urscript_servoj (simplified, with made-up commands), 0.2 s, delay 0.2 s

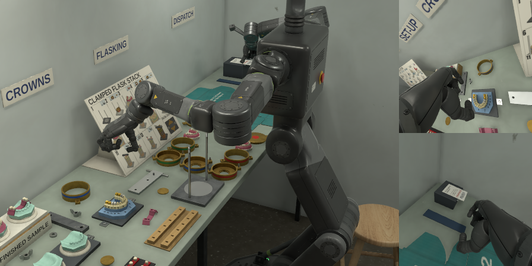R joints 99 88 -116 89 -133 66 -64, 393 -677 138, 29 -4 -96, -6 -100 2, 28, tips 16 18 106, 16 77 108, 6 44 74, -10 40 66, -22 39 59. L joints 108 98 -111 121 56 -65 55, 372 482 194, 0 0 -100, -90 -43 0, 28, tips 16 -17 107, 16 -77 107, 7 -43 74, -10 -40 66, -21 -39 60. Torso joints 382. Base. Camera -445 1681 944, 38 -82 -43, -91 -42 0
right: servoj([1.7194, 1.5381, -2.0242, 1.5597, -2.3291, 1.1565, -1.1174])
right: rq_move(182)
right: set_thumb([0.016, 0.018, 0.106])
right: set_index([0.016, 0.077, 0.108])
right: set_middle([0.006, 0.044, 0.074])
right: set_ring([-0.010, 0.040, 0.066])
right: set_little([-0.022, 0.039, 0.059])
left: servoj([1.8920, 1.7146, -1.9445, 2.1042, 0.9836, -1.1367, 0.9624])
left: rq_move(180)
left: set_thumb([0.016, -0.017, 0.107])
left: set_index([0.016, -0.077, 0.107])
left: set_middle([0.007, -0.043, 0.074])
left: set_ring([-0.010, -0.040, 0.066])
left: set_little([-0.021, -0.039, 0.060])
set_torso([0.382])
set_base([0.000, 0.000, 0.0000])

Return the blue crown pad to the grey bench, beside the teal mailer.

halt
